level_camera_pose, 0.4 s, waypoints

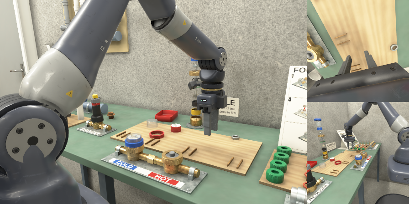R 176 256 672, 0 100 -1, 61 1 79, 42. Base. Camera 340, -1 23 97, 100 4 0
R544564418500600499561501579042 B500500500

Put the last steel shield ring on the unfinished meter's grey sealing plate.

R564571434499600500483500599042
